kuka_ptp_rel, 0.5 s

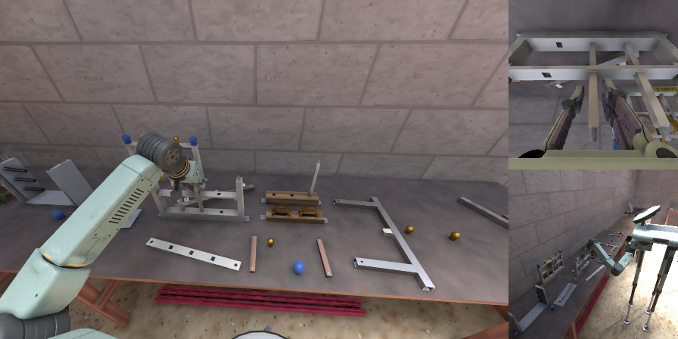R joints -88 84 63 115 99 88 156, 701 248 168, 54 2 -84, -1 100 1, 30. Torso joints 570. Base. Head 4 35. Camera 244 6 558, 82 6 -57, 7 -100 0

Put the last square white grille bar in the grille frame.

PTP_REL {A1 -0.86, A2 1.16, A3 -1.95, A4 0.65, A5 -2.15, A6 1.26, A7 -0.28}
GRIP(42.1)
